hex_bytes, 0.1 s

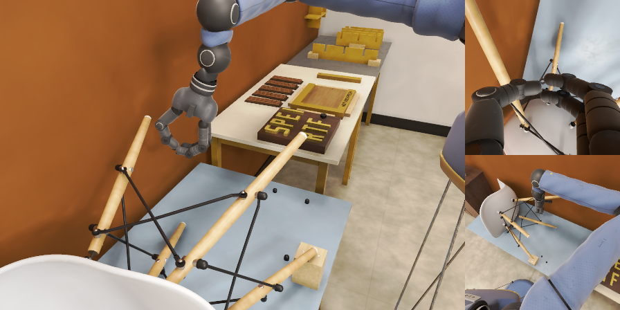R -142 477 822, -38 92 1, 91 38 -17, 0, tips 0 -13 159, 15 12 161, -15 8 159. Base. Camera 889, 0 51 86, 100 0 0

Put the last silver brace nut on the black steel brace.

77A7157D87077FF729FF9800800800800800800800800800800800800
